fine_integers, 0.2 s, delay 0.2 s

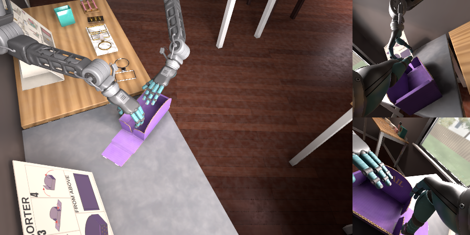R 425 -39 877, 4 3 -100, 87 48 5, 74, tips 10 -6 122, 21 84 125, 4 84 125, -12 85 122. L 340 122 834, 14 -25 -96, -45 84 -29, 29, tips 56 -104 74, 27 -143 96, 4 -153 102, -17 -145 98. Base. Camera 924 -209 1607, -46 36 -81, 53 84 7
42480,-3895,87684,15831,26875,669,7446,1039,-565,12226,2103,8369,12548,429,8392,12529,-1223,8469,12166,34036,12240,83405,-7404,29413,-4318,2906,5626,-10406,7388,2684,-14312,9644,428,-15311,10213,-1735,-14498,9763,0,0,0

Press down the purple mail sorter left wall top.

42456,-3908,87682,15830,26874,669,7478,1018,-593,12218,2100,8386,12548,436,8396,12527,-1220,8485,12167,34427,10890,78039,-7175,28456,-7072,2956,5696,-10345,7462,2700,-14302,9633,429,-15345,10155,-1718,-14508,9752,3,1,0
